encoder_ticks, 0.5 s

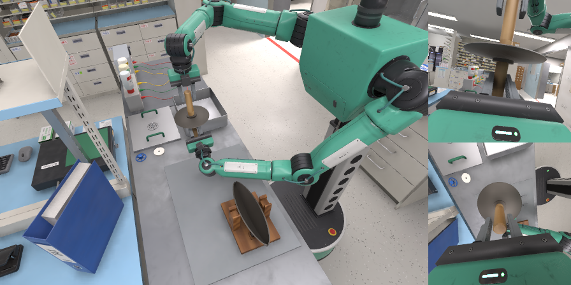R joints 100 40 -93 96 -81 92 151, 614 -199 401, -1 1 -100, -100 9 2, 36. L joints 30 -11 -27 56 -59 65 -104, 612 -204 255, 0 -92 38, -100 0 1, 25. Torso joints 831. Base. Camera 751 574 942, -20 -67 -72, -94 34 -6
3185,2504,986,3137,1121,3098,3762,36,2392,1924,1736,2689,1381,2782,868,25,831,0,0,2048

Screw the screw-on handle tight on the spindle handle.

3169,2506,1010,3141,1109,3109,3087,36,2392,1924,1736,2693,1382,2781,870,0,831,0,0,2048
